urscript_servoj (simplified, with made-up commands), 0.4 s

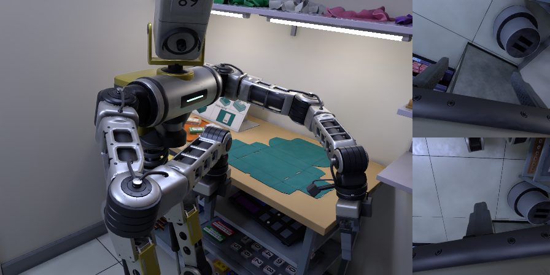R joints 76 40 -88 139 -103 94 -86, 258 -110 132, 0 0 -100, -8 100 0, 0. L joints 84 9 -89 63 -108 80 -120, 579 33 133, 24 2 -97, -7 100 1, 110. Torso joints 452. Base. Camera 630 -727 660, -50 77 -40, 82 57 8
right: servoj([1.3205, 0.6927, -1.5366, 2.4305, -1.7911, 1.6331, -1.4930])
right: rq_move(255)
left: servoj([1.4596, 0.1587, -1.5591, 1.1009, -1.8764, 1.3962, -2.1024])
left: rq_move(0)
set_torso([0.452])
set_base([0.000, 0.000, 0.0000])

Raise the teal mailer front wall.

right: servoj([1.3200, 0.6888, -1.5372, 2.4283, -1.7918, 1.6336, -1.4912])
left: servoj([1.4594, 0.1640, -1.5592, 1.1062, -1.8765, 1.3958, -2.1020])
set_base([0.000, 0.000, 0.1134])
